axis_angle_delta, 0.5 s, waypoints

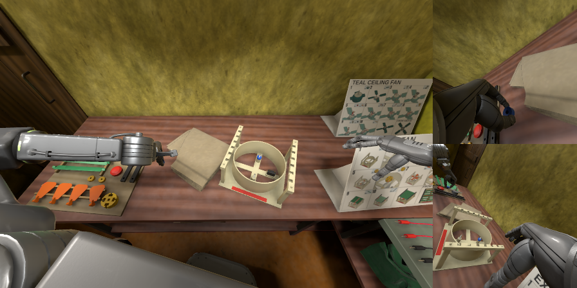R 450 -300 1083, 11 28 -95, 71 65 27, 81, tips 13 -10 103, 18 89 104, 3 90 105, -11 90 102, -24 88 86. L 394 296 955, 1 -1 -100, -86 -51 0, 8, tips 13 -24 104, 13 -51 105, 6 -37 53, -9 -36 47, -18 -35 43. Base. Head 14 49. Camera 128 19 1419, 64 16 -75, 24 -97 0

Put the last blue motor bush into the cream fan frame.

right position: 0.0 -0.1 0.0; rotation: 0.73 -0.67 -0.17 0.1
left position: 4.8 -19.4 3.4; rotation: 0.01 0.00 -1.00 20.5; gripper: 0.0; thumb: 0.1 -1.1 -0.3; index: 0.1 1.1 -0.3; middle: 0.0 0.0 0.1; ring: 0.0 0.0 0.0; little: 0.0 0.1 0.0
base: 0.0 0.0 0.0
